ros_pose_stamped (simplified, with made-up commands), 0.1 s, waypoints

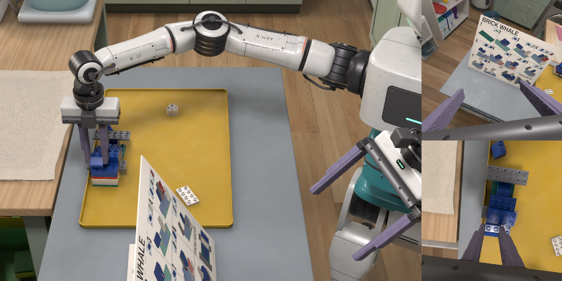R 395 -706 85, 0 0 -100, -47 88 0, 30. L 541 -53 323, 38 -53 -76, -51 -81 30, 128. Base. Camera 1401 172 1185, -68 -38 -62, -49 87 1
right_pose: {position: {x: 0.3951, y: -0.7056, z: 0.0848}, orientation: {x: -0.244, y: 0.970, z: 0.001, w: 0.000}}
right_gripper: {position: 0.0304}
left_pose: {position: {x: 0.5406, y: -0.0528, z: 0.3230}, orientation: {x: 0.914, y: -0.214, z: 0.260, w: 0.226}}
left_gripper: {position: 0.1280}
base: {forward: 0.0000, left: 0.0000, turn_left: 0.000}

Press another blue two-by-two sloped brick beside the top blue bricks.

right_pose: {position: {x: 0.3942, y: -0.7055, z: 0.0798}, orientation: {x: -0.244, y: 0.970, z: 0.001, w: 0.000}}
right_gripper: {position: 0.0204}
left_pose: {position: {x: 0.5411, y: -0.0530, z: 0.3226}, orientation: {x: 0.914, y: -0.214, z: 0.260, w: 0.226}}
base: {forward: 0.0000, left: -0.0001, turn_left: 0.000}
